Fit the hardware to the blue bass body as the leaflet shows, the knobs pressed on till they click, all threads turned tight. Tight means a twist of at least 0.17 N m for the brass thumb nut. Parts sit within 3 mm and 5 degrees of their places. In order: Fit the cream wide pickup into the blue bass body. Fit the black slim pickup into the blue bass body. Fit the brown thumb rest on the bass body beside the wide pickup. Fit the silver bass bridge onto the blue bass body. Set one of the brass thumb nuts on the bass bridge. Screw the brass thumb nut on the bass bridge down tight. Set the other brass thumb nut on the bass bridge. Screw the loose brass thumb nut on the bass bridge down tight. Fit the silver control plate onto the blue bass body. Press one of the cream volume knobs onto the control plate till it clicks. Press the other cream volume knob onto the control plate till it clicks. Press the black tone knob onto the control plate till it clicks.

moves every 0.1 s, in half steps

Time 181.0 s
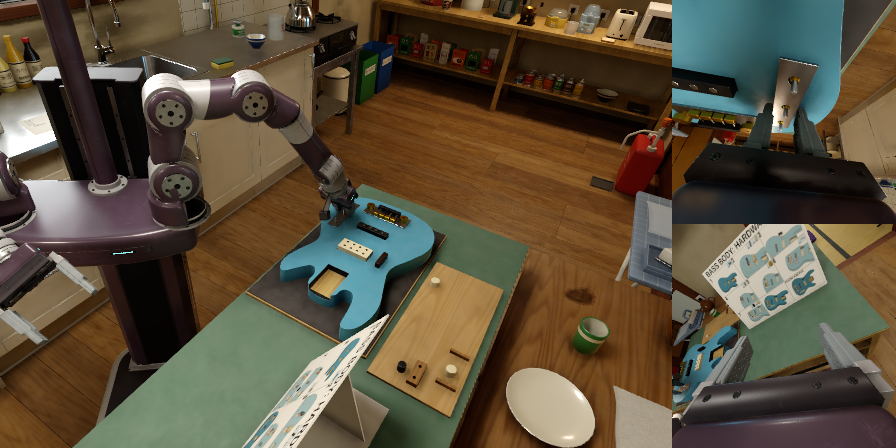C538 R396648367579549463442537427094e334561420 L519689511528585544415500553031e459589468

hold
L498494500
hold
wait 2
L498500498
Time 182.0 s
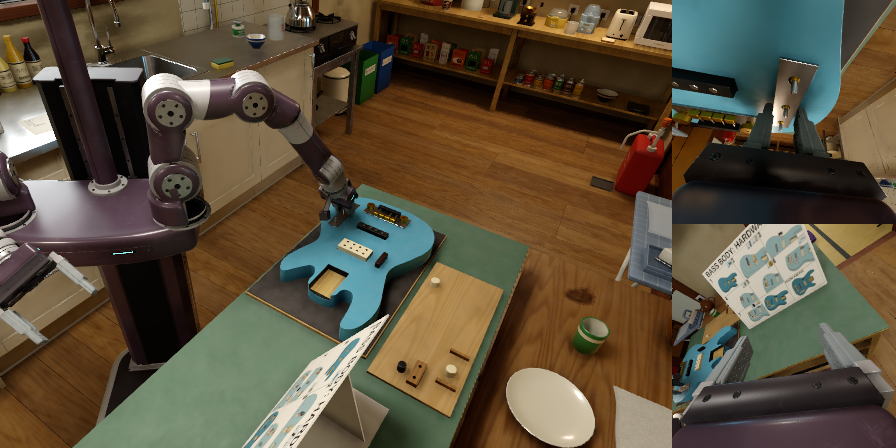C538 R396648367579549463442537427094e334561420 L519689511528585544415500553031e459589468

L498502500
hold
hold
L498498500
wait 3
L498498500500500500510
hold
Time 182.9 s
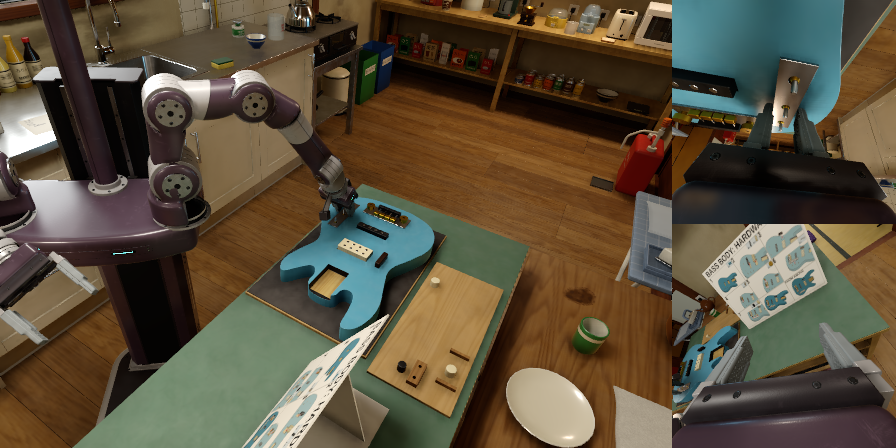C538 R396648367579549463442537427094e334561420 L519689511528585545415500553031e459589468

hold
hold
L498492500
L498474500
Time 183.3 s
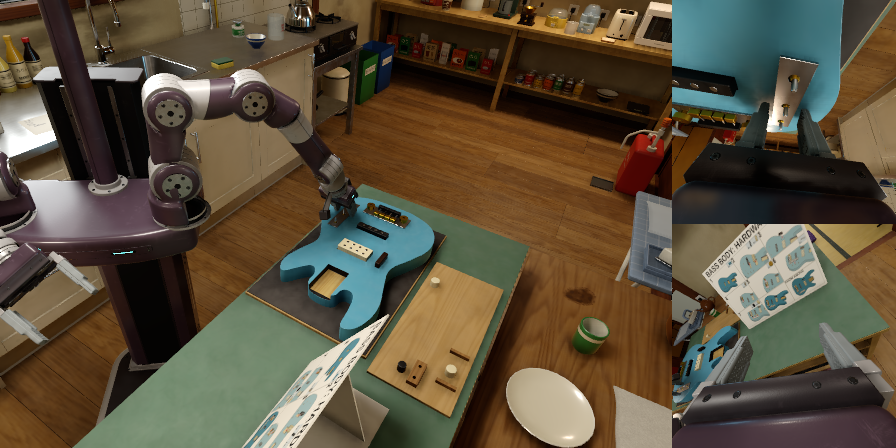C538 R396648367579549463442537427094e334561420 L519688511528585544415500553041e459589468

L500460498
L503454494500504500500
L514456483500510500500
L538460461500516500500
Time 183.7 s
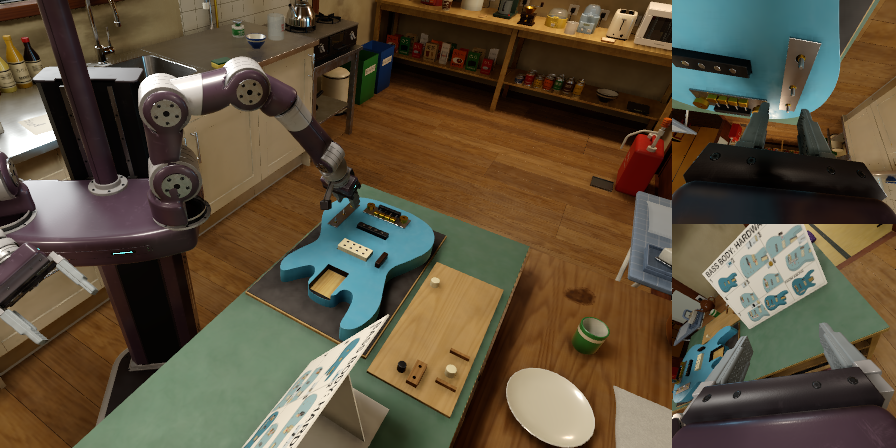C538 R396648367579549462442537427094e334561420 L521679509530585543418500557041e457582467

L559470441500520500497
L570480430500520500500
L575486426500518500500
L575488426498518498500
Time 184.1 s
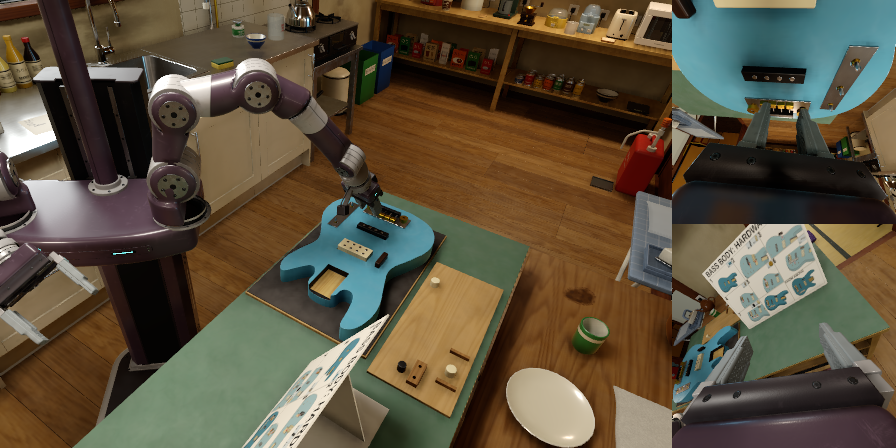C538 R396648367579549463442537427094e334561420 L535675496535585539425499567038e463581462

L573492426498516498500
L573494426500516498500
L575498424500516500500
L575500424498516500500
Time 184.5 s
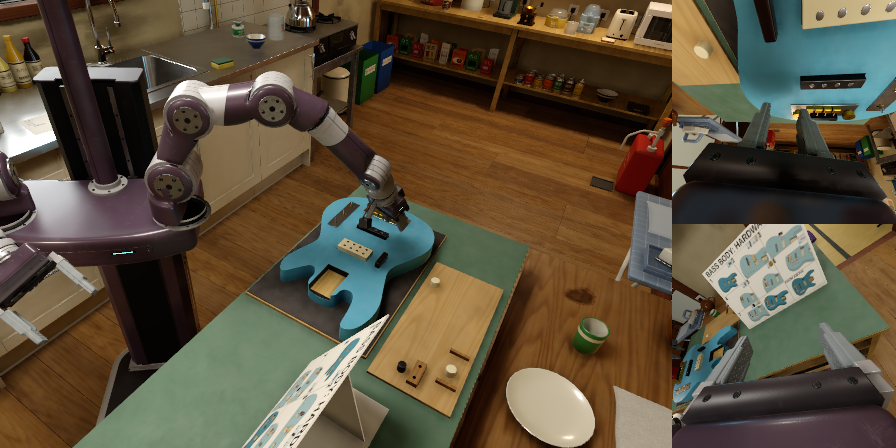C538 R396648367579549463442537427094e334561420 L551675480539585535434499575038e473585456

L575502424498516498500
L575504426498516498500
L573506426500518498500
L573510428500518498500
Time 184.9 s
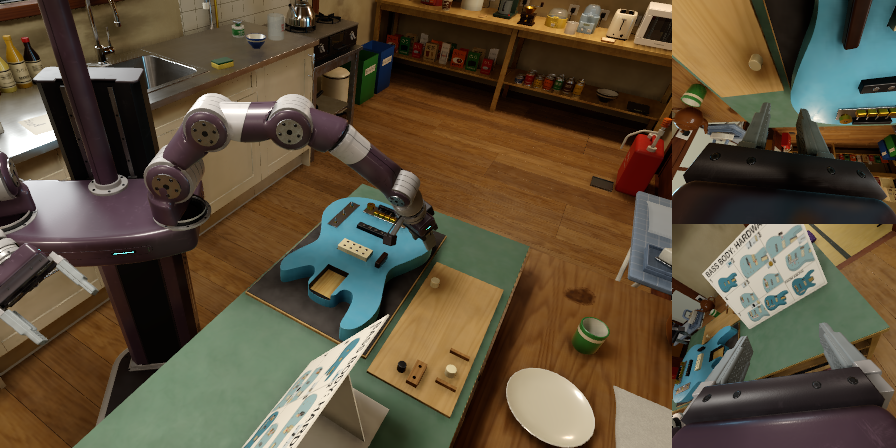C538 R396648367579549463442537427094e334561420 L568676463542586530443500582038e482593449

L566518436498520498500
L551526448498522498500
L533534467498518498500
L513544485500510498500
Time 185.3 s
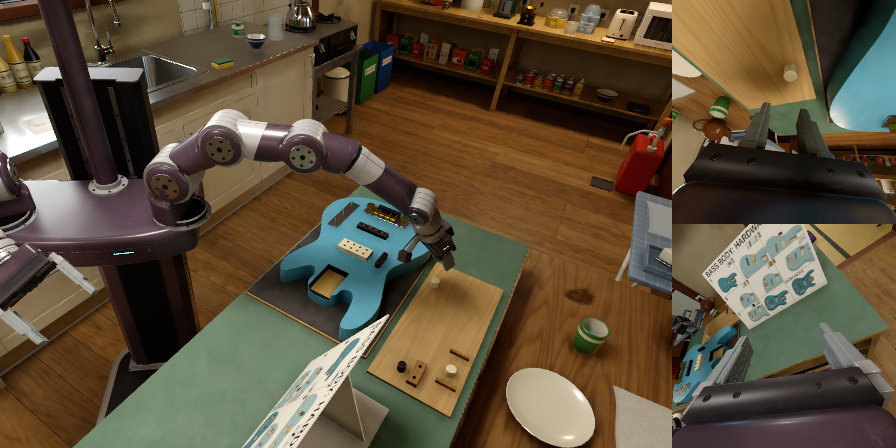C538 R396648367579549463442537427094e334561420 L579682452546586523455500589038e489604445

L502548498
L498544504
L498530504498500498500
L498512502
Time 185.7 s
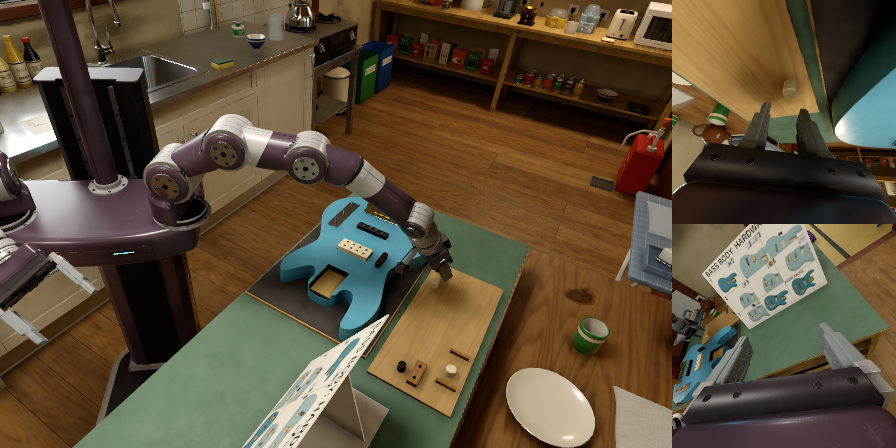C538 R396648367579549463442537427094e334561420 L580691451547586522456501590038e491610445

hold
hold
hold
L498512504
L495524506
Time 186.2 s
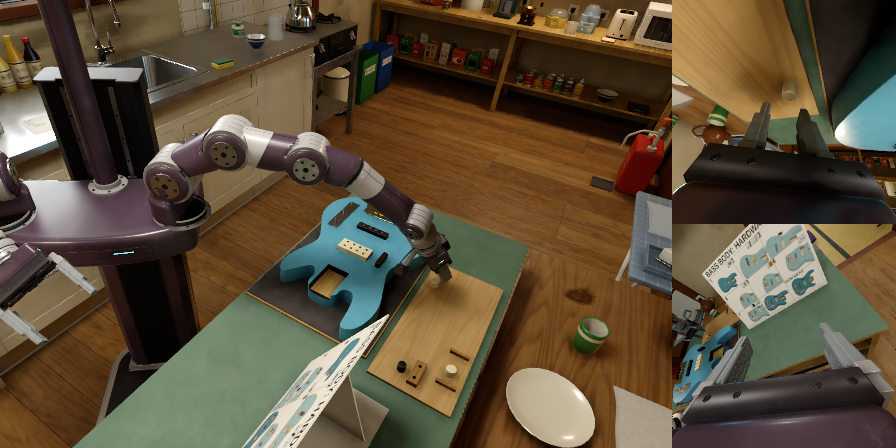C538 R396648367579549463442537427094e334561420 L580693452547586522456501590038e491611445

L495526506
L496524504
L496522502
L498516500
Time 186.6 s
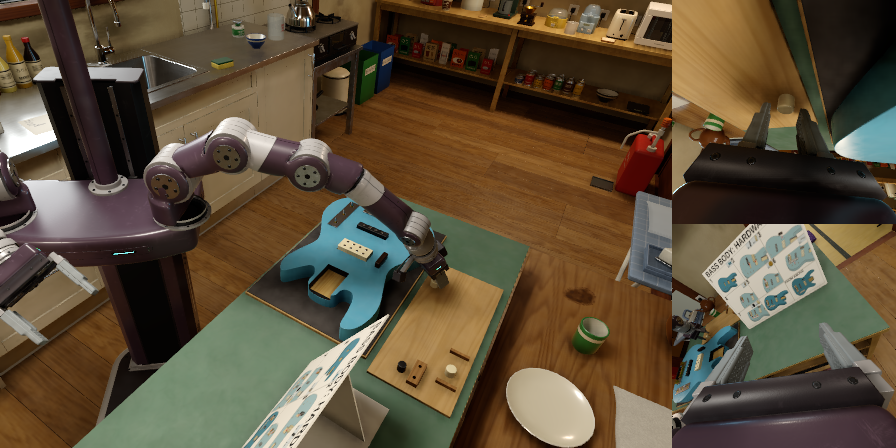C538 R396648367579549463442537427094e334561420 L579698453547585522456501590038e492615445

L498508500
hold
hold
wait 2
L498498500500500500462
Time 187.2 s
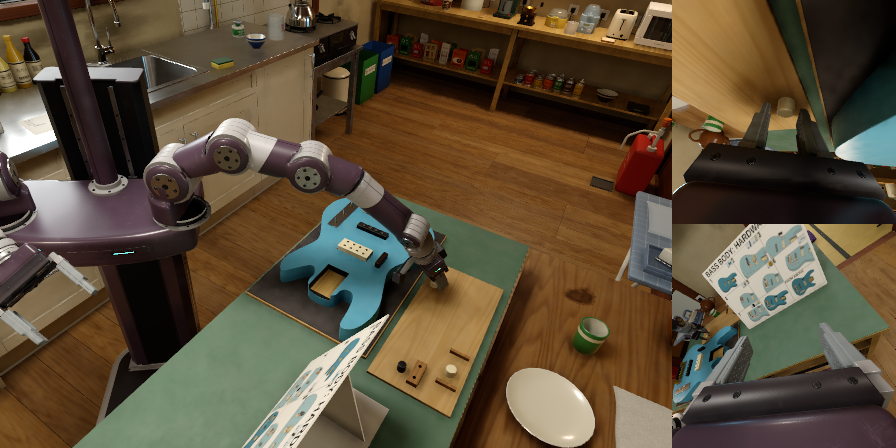C538 R396648367579549463442537427094e334561420 L579700452547585522456501590038e492616445

hold
hold
hold
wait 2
L498474502
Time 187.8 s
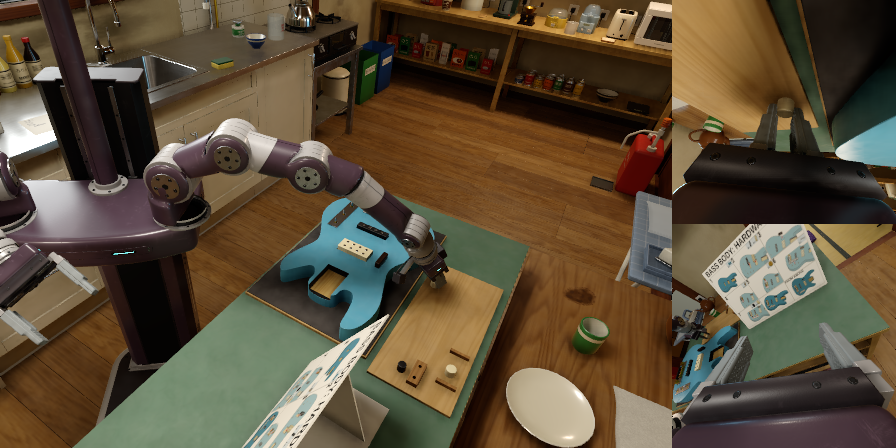C538 R396648367579549463442537427094e334561420 L579700452547586522456501590022e492616445

L498450502
L498432500
L496426502
L483436511500492500500
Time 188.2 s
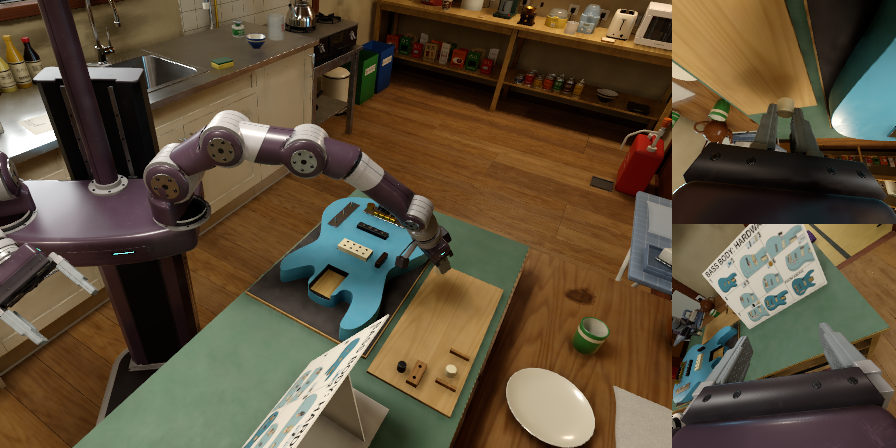C538 R396648367579549463442537427094e334561420 L579685453547585522456501590022e490606445

L468448523500486500500
L444460541502482502500
L421468557502478502500
L408474566500478502500
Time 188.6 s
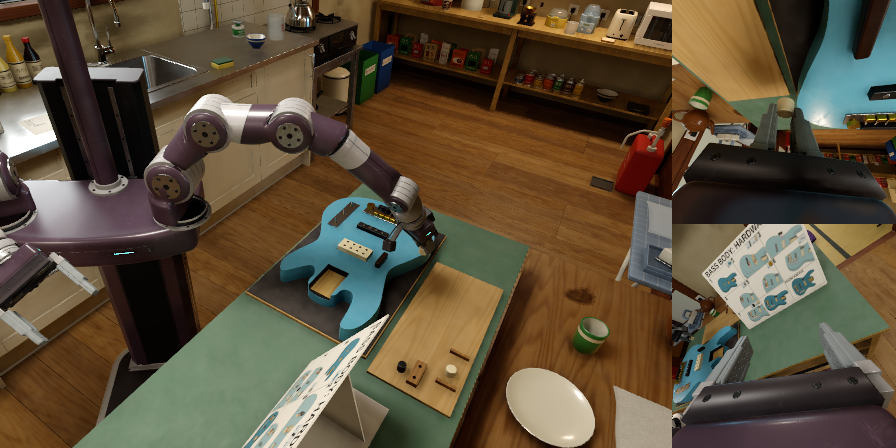C538 R396648367579549463442537427094e334561420 L566677462544585529444501583022e482594448

L404480568500480502500
L404486568502482502500
L406490568502484502500
L406492568500484502500
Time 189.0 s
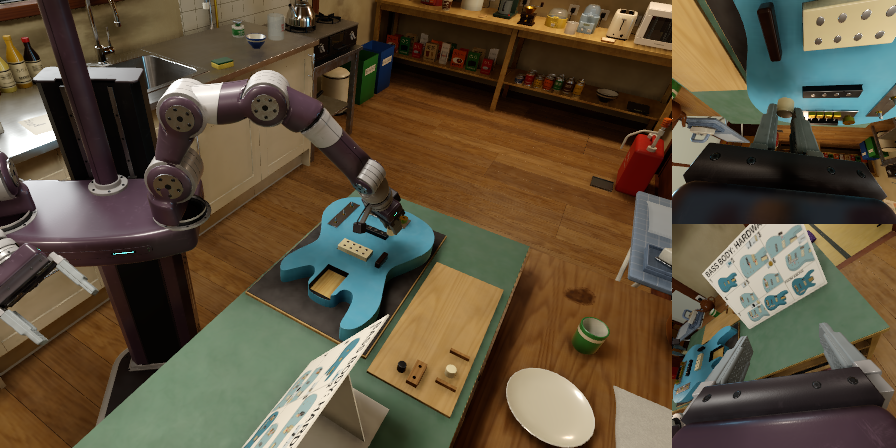C538 R396648367579549463442537427094e334561420 L549675475541585533436501577022e470583454

L404494568500482502500
L402496568502482502500
L404500568502482502500
L406504566502480502500
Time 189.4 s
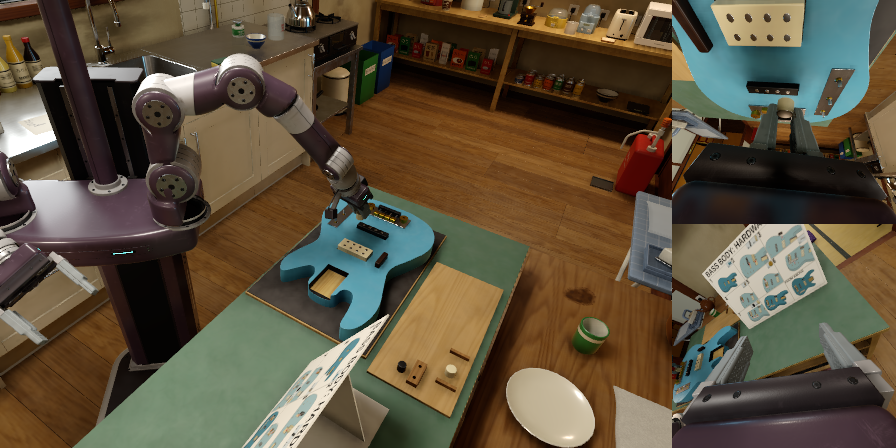C538 R396648367579549463442537427094e334561420 L526674491536585539426501567022e457578459

L412510562502480502500
L427518550500480502500e475500514
L447524535500480502500e493504511
L470528519502486502500e505512507
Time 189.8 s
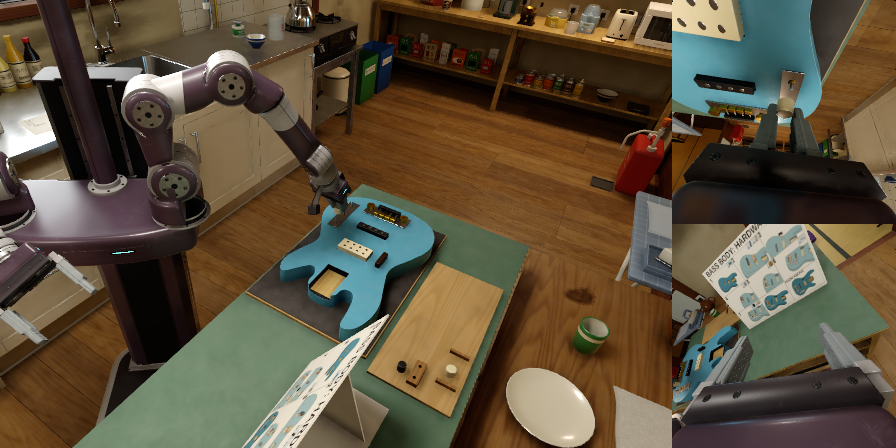C538 R396648367579549463442537427094e334561420 L513678500529585543417500556022e451578462

L487528507502492500500e510516503
L496514500e506510501
L498502500e502504500
Le500500500
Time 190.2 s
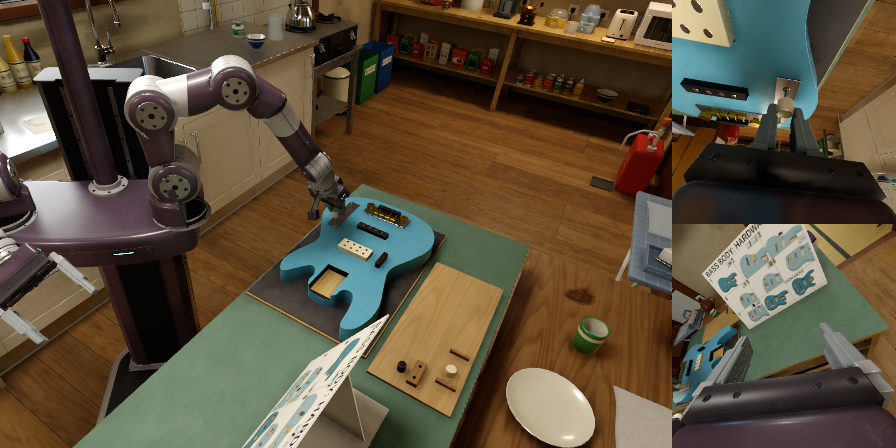C538 R396648367579549463442537427094e334561421 L512682501529585544416500554022e452580462

hold
hold
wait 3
L498500498
L498504498
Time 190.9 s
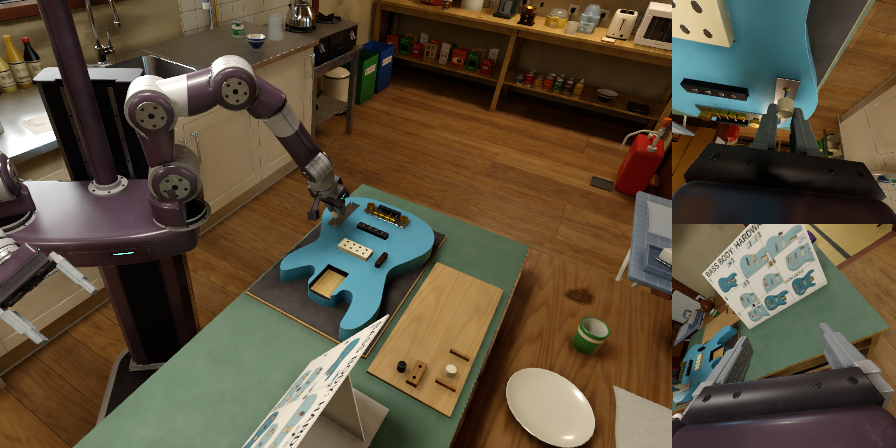C538 R396648367579549463442537427094e334561421 L512682501529585544416500554022e452580462

L498508498
L498510498
L498508500
L498506500
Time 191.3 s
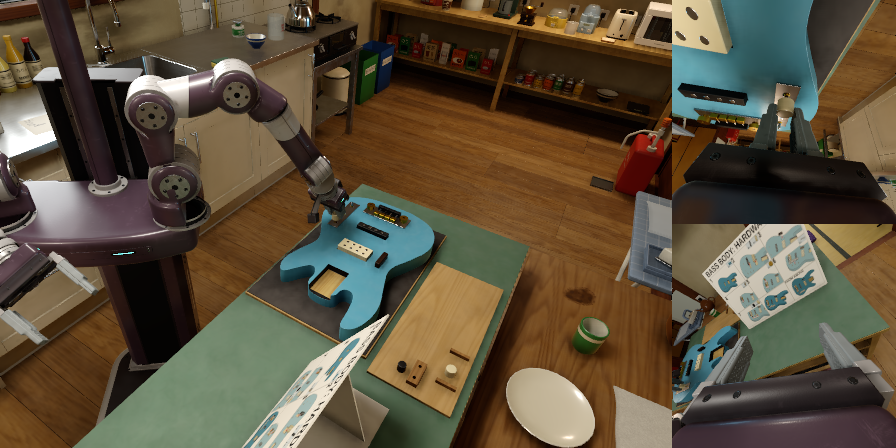C538 R396648367579549463442537427094e334561421 L512684500529585544416500554022e453582462

L498506500
L498508500
L498506500
L498506500
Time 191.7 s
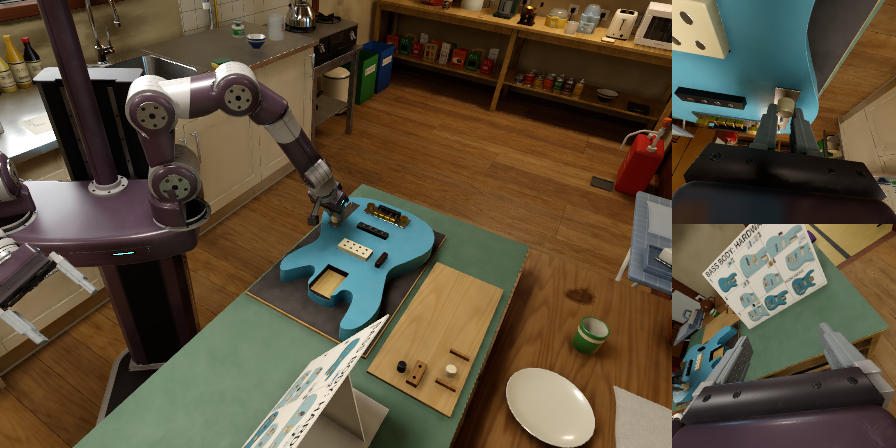C538 R396648367579549463442537427094e334561421 L512686500529585544416500554022e453583462

L498504500
L498498500
hold
hold
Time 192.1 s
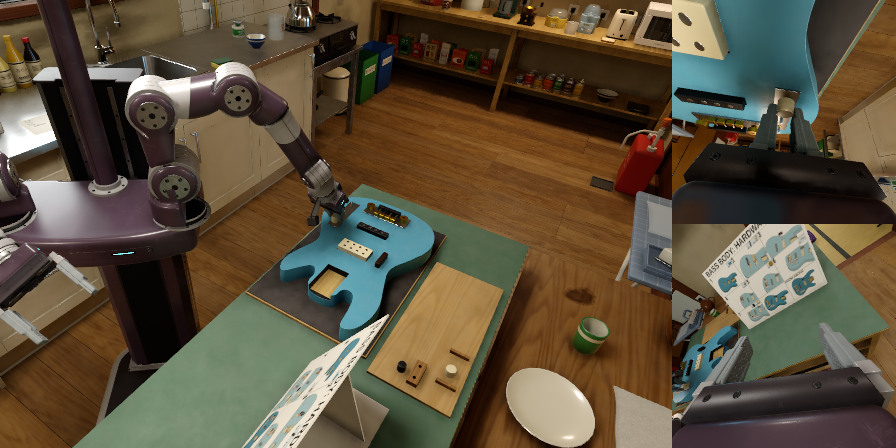C538 R396648367579549463442537427094e334561421 L512686500529585544416500554022e453584462

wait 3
L498500500
L498506500
L498512500
L498518500
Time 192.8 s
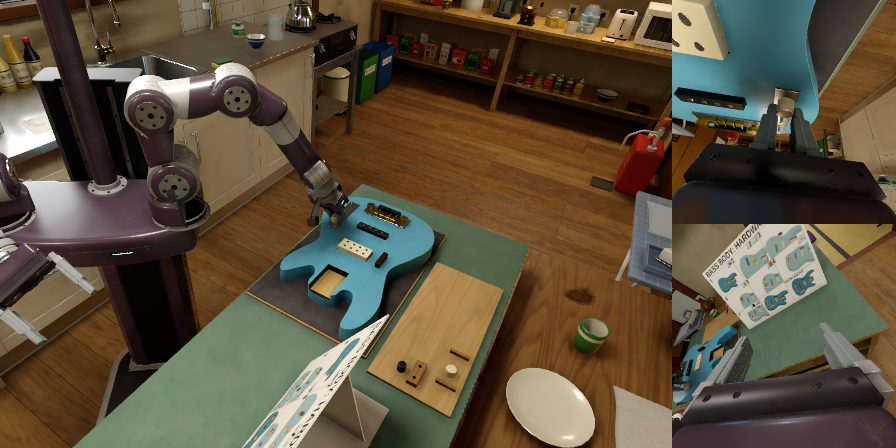C538 R396648367579549463442537427094e334561421 L512686500529585545416500554022e453584462

L498522500
hold
hold
L498512500498500504500
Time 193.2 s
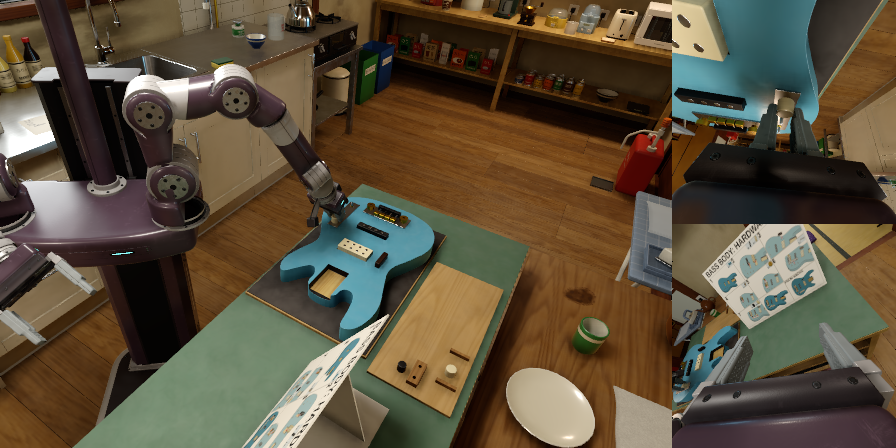C538 R396648367579549463442537427094e334561421 L512686500530584545416501554022e453585462

L498506500
L498504500
hold
hold
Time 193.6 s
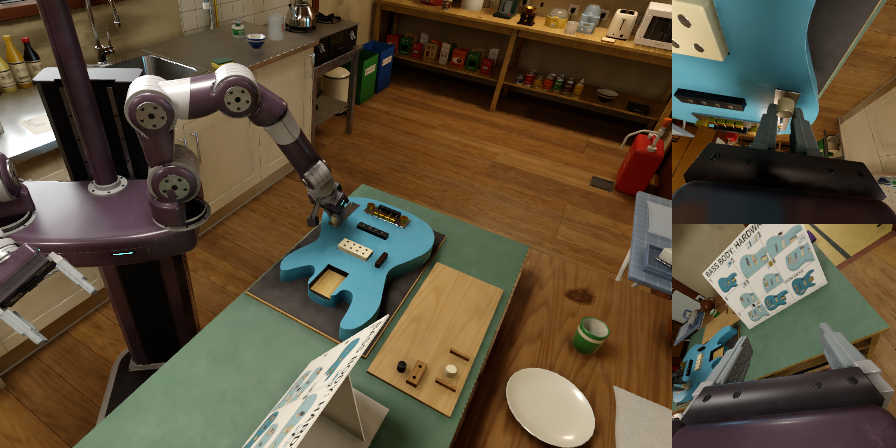C538 R396648367579549463442537427094e334561421 L512686500529585544416500554022e453584462

hold
hold
L500500500500500500500
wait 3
L498498500
hold
hold
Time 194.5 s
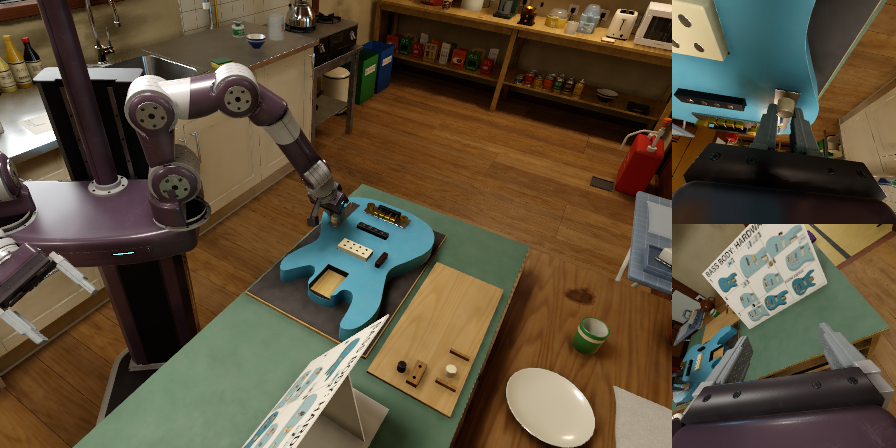C538 R396648367579549463442537427094e334561421 L512686500529585544416500554022e453584462

hold
L498498500500500500510
hold
hold
hold
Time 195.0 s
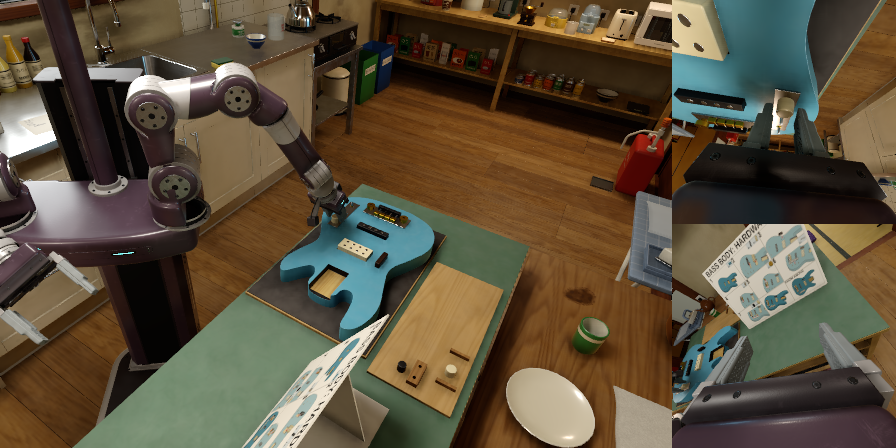C538 R396648367579549463442537427094e334561421 L512686500529585544416500554032e453584462

L498494500
L498480500
L500466500500502500500
L500464496500506502500
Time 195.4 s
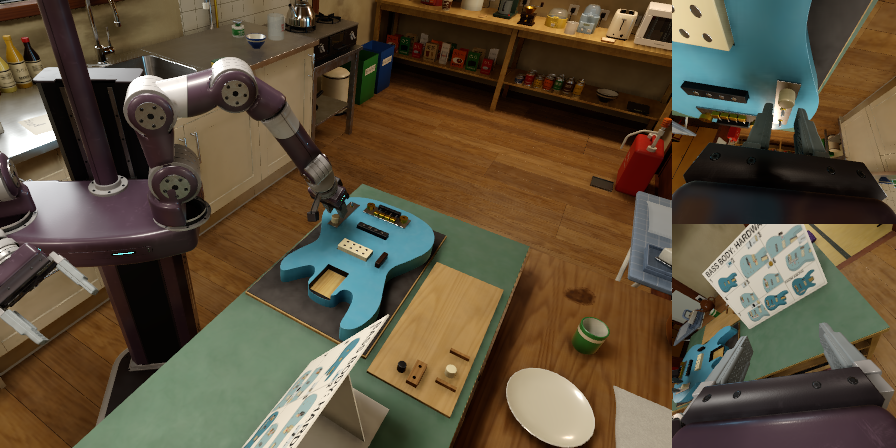C538 R396648367579549463442537427094e334561421 L512682500529585544417500555032e452581462

L505466486500514500500
L519466464500524498500
L533466441502530498500
L545472420502532500500
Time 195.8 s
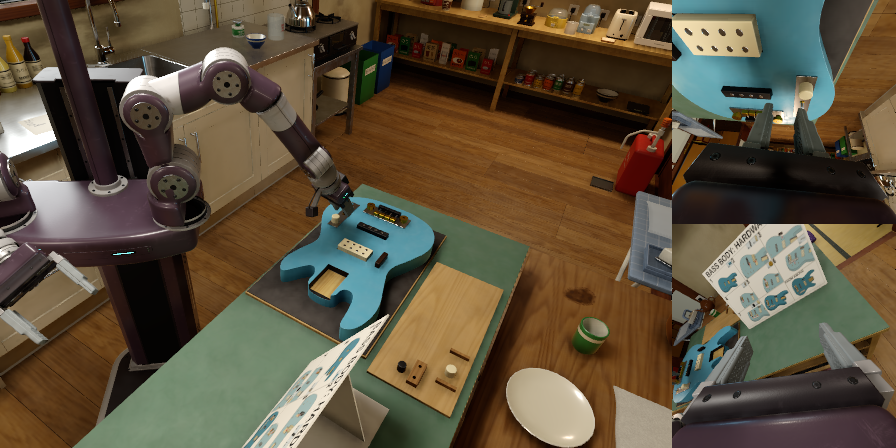C538 R396648367579549462442537427094e334561421 L518675491537584539428500569032e450576459

L553480404500532500500
L555488400500530498500
L555492398500528498500
L553496398500526498500
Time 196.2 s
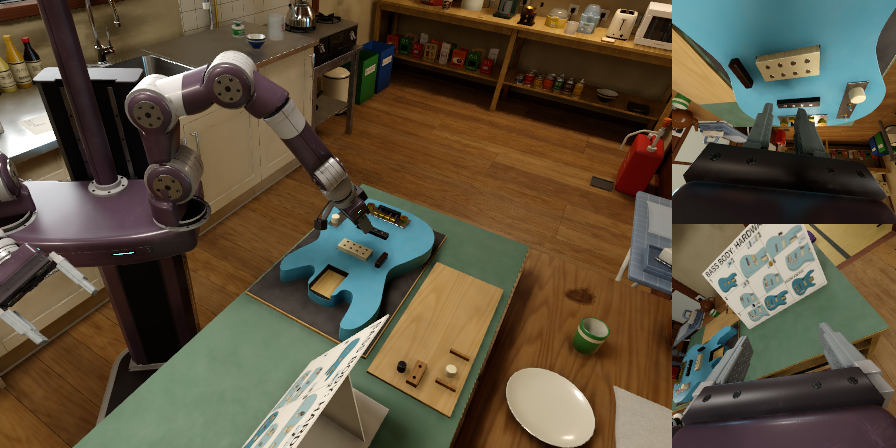C538 R396648367579549462442537427094e334561421 L530672469545584531444499583032e454575453

L555498398498526498500
L555500398498524498500
L553500398498524498500
L553502398498524498500
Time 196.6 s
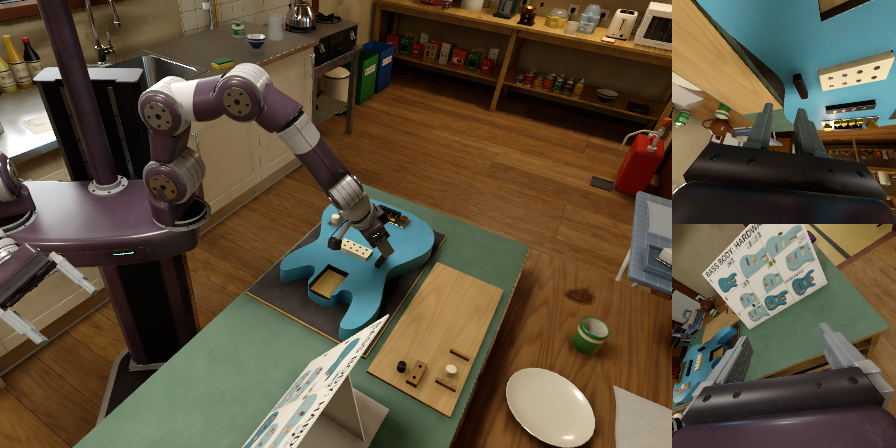C538 R396648367579549462442537427094e334561421 L542673448550583522460500592032e461578445

L553504398500524498500
L553504398500524498500
L553506398498524498500
L553508398498524498500
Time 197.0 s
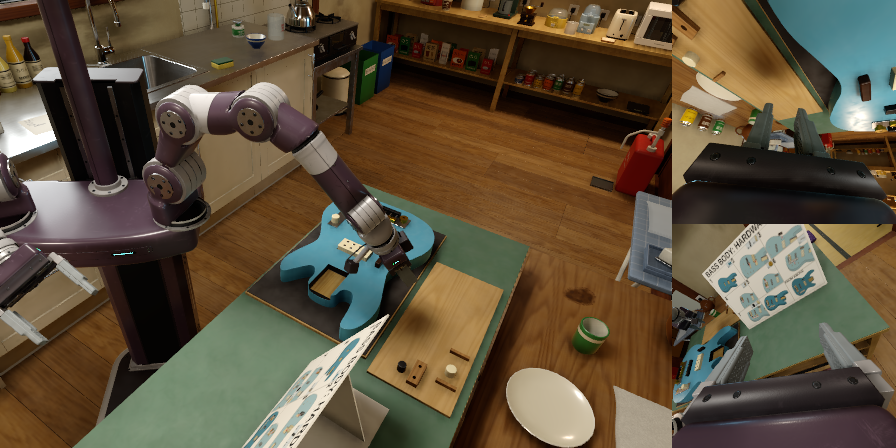C538 R396648367579549463442537427094e334561421 L553674429553583515474499597032e469583436

L553510398498524498500
L553510398498526498500
L553514398498526496500
L553518400498528496500
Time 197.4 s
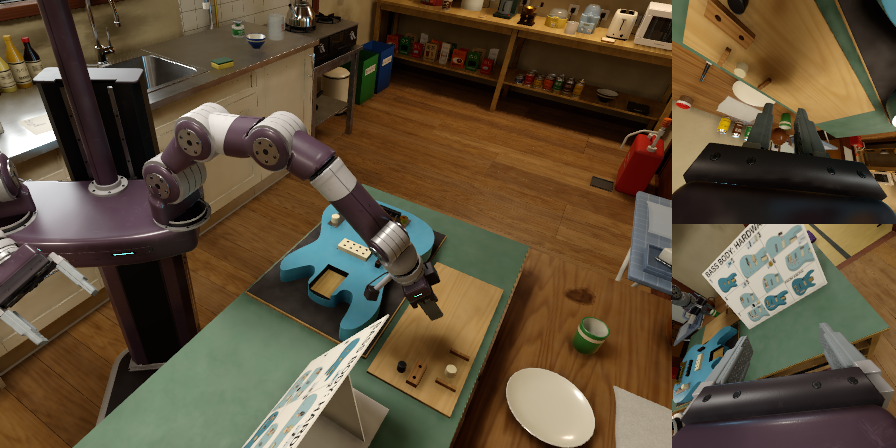C538 R396648367579549463442537427094e334561421 L564677407556583505492500600032e478592427

L551522402498532496500
L546528412498534496500
L537532427496534496500
L522530456496528498500
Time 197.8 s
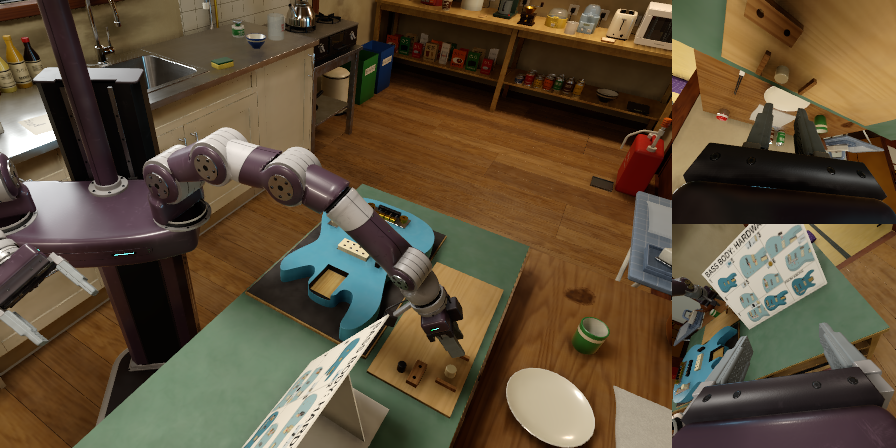C538 R396648367579549463442537427094e334561421 L574683388556582491515500599032e485606420

L510526479498520498500
L503528494498512498500
L500528500
L498518502
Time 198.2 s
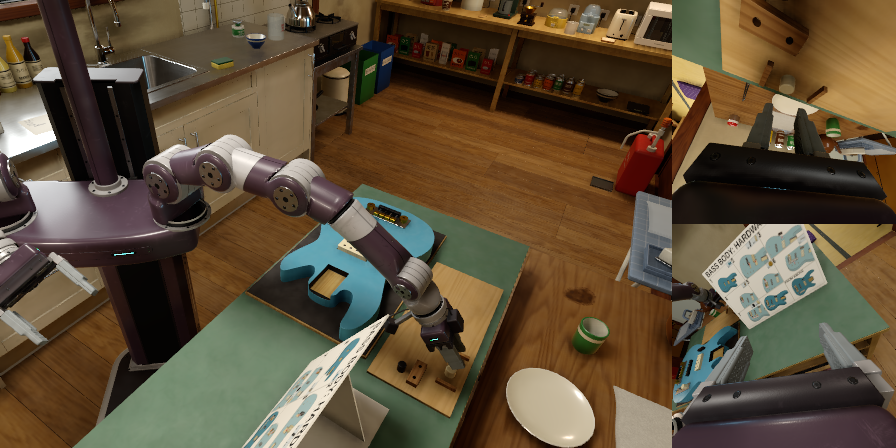C538 R396648367579549463442537427094e334561421 L576690385555582485525500597032e487612420

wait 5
L498496502
hold
hold
L496498502
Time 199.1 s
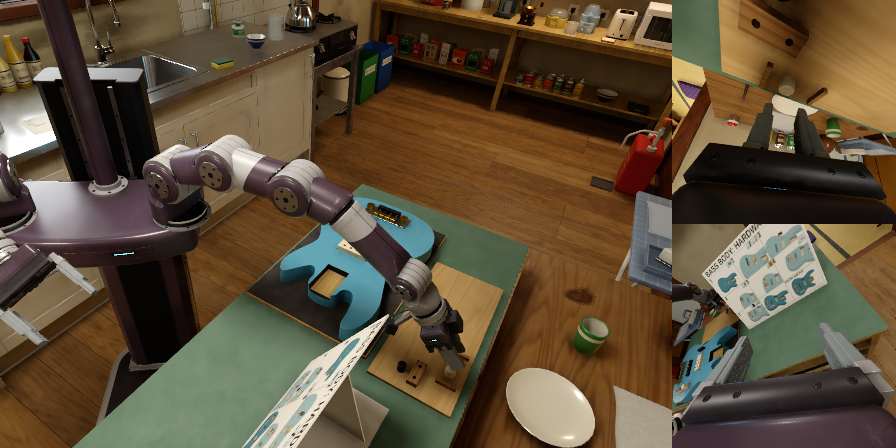C538 R396648367579549463442537427094e334561421 L576690385556582485525501597032e487612420

L498510502
L498522500
L498526500500498498500
L498522500
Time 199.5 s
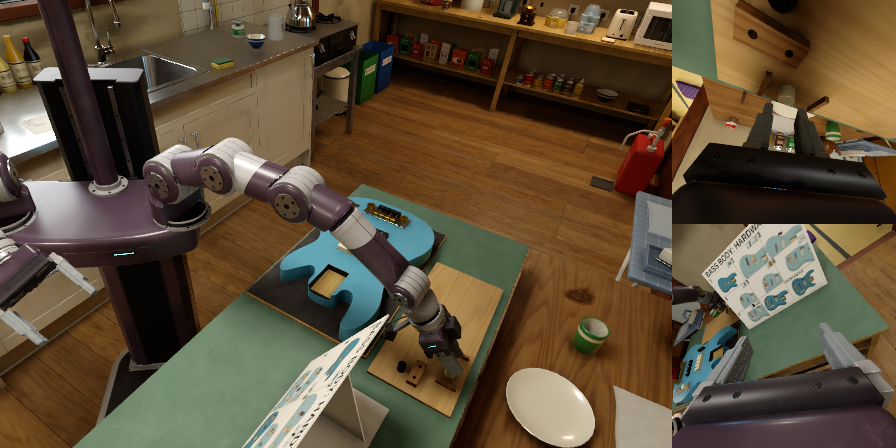C538 R396648367579549463442537427094e334561421 L576695384556581486524500597032e488615419

L498522502
L498516502
L498508502
hold
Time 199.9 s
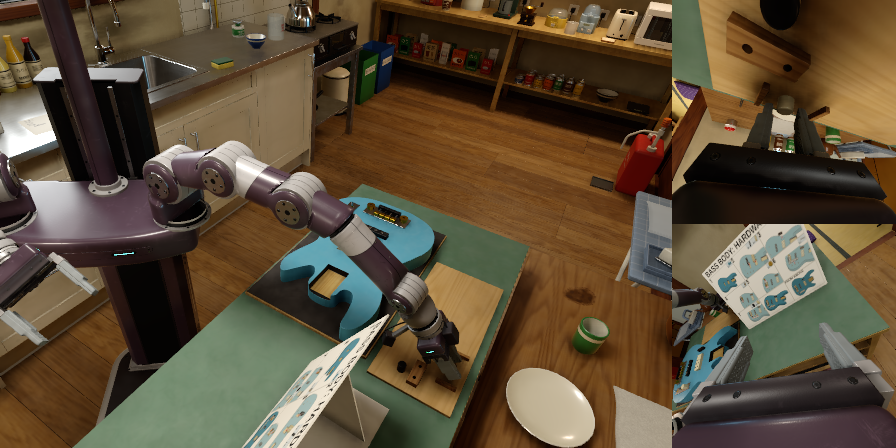C538 R396648367579549463442537427094e334561421 L576699384556581486524500597032e488619419

hold
hold
L498496502502500500468
hold
hold
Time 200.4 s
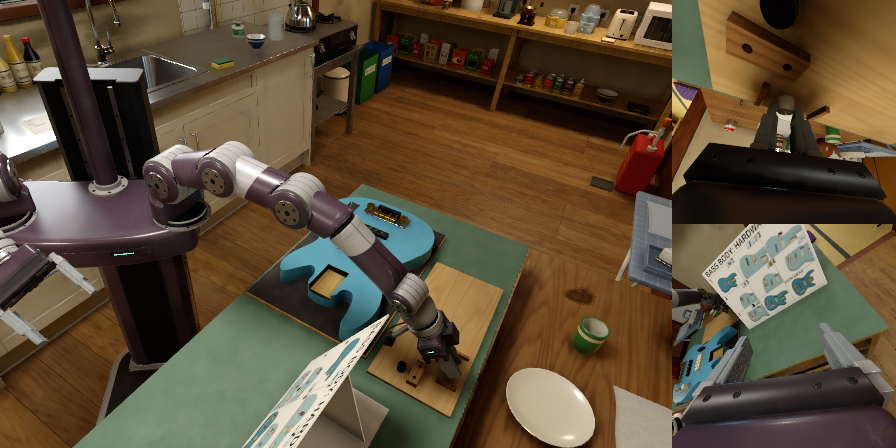C538 R396648367579549463442537427094e334561421 L576699384556582486524499597022e488619419

hold
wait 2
L498476502
L498456502
L496450502500498500500
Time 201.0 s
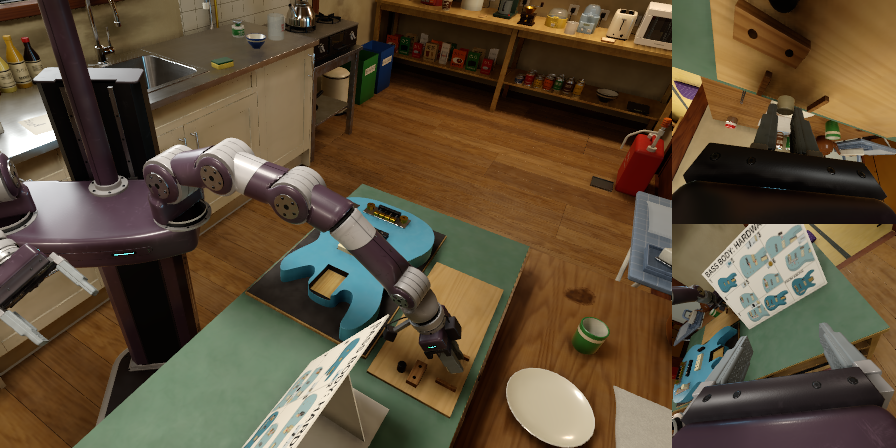C538 R396648367579549463442537427094e334561421 L576694384556581486524500597022e487615419

L495454506500494500500
L492456519500486500500
L485458537500476500500
L470460566500468500500
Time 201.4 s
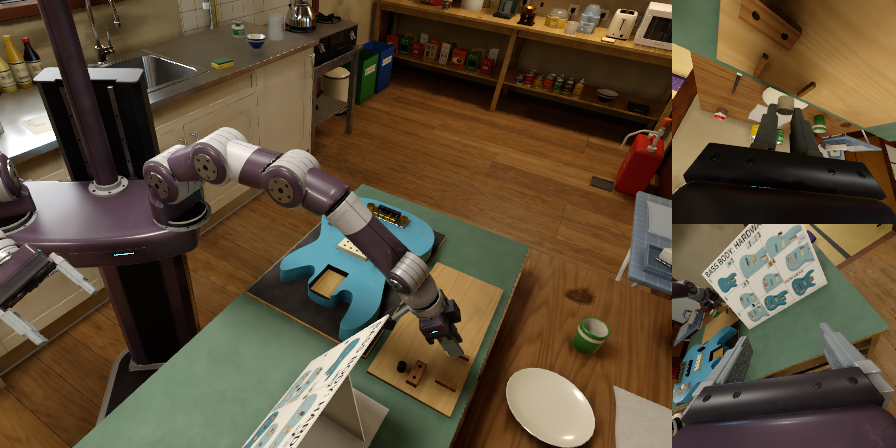C538 R396648367579549463442537427094e334561421 L574685390558581493511500599022e485607420

L460460589500466500500
L455464602500468502500
L453472604502470502500
L452478606502472502500e470450540
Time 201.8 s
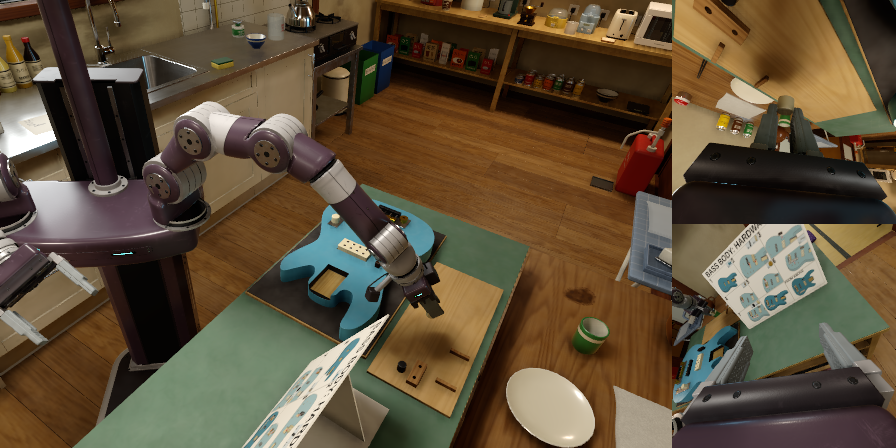C538 R396648367579549463442537427094e334561421 L565678411558581506489500599022e478594428

L451480604502474502500e470454540
L450482606502474502500e470458542
L450484606502476502500
L450484606502476500500
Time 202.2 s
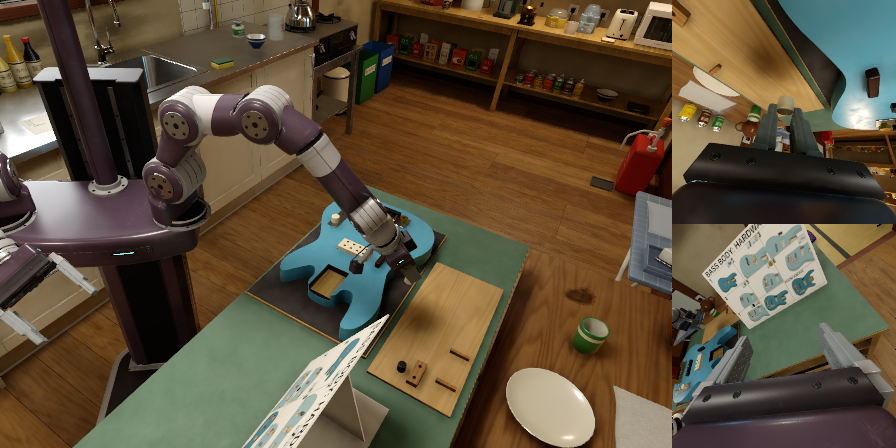C538 R396648367579549463442537427094e334561421 L555674433556581516472500596022e471584437

L450486606502476500500
L450488606500476502500
L451490604500476502500
L451490604502476500500
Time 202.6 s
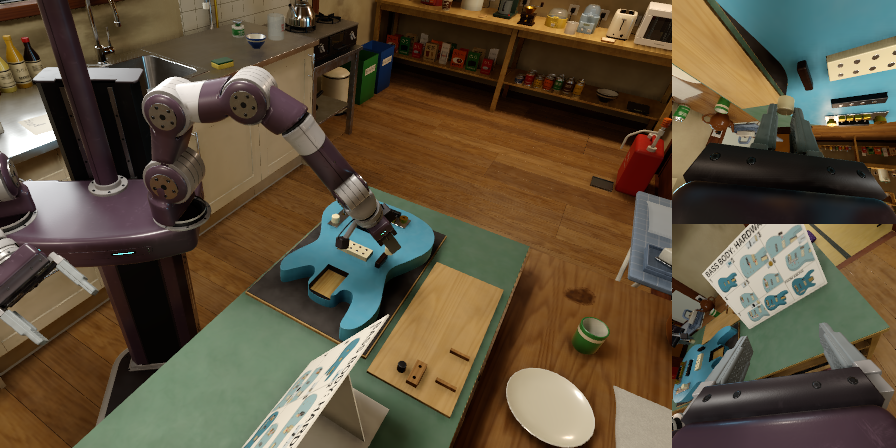C538 R396648367579549463442537427094e334561421 L544672455552581525456500590022e463579446

L450492606502478500500
L450492606502478502500
L451494604500476502500
L451496604500474500500
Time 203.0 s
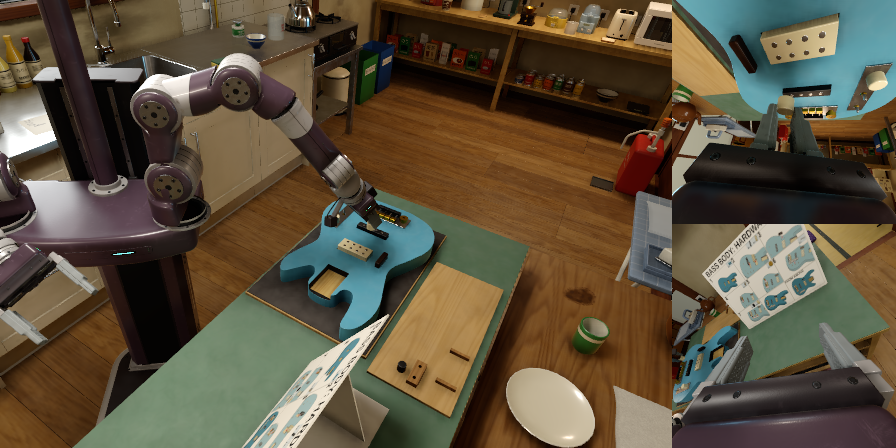C538 R396648367579549463442537427094e334561421 L535671475548582532444500583022e457577454

L451498604502472500500
L448502606502470500500
L449506602502470502500
L454512594502468502500e499508530
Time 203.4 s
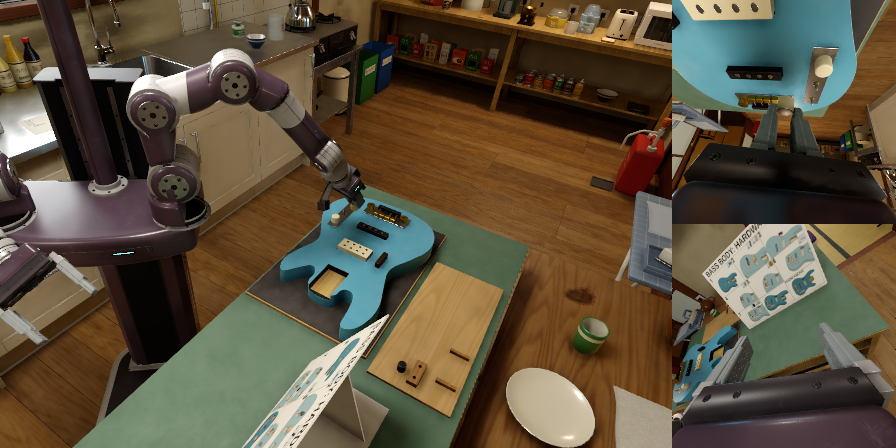C538 R396648367579549463442537427094e334561421 L525671497540582542428500569022e453577461

L459520583502466500500e510514527
L471524558502470500500e514518519
L481524530502476500500e515520509
Re498502502 L489522511502484500500e512522503
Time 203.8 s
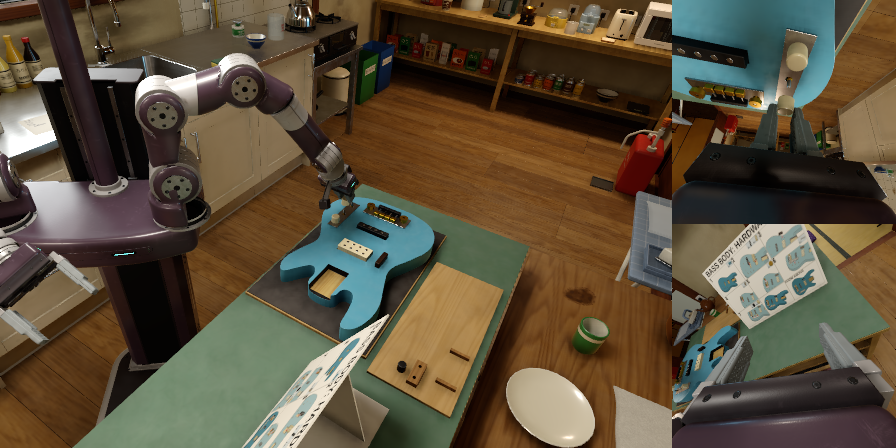C538 R396648367579549463442537427094e334561421 L518677510530582550415500552022e455580465

Re500500498 L494522501e508520501
L498512500e506510501
L498504500e504504500
Le500500500
hold
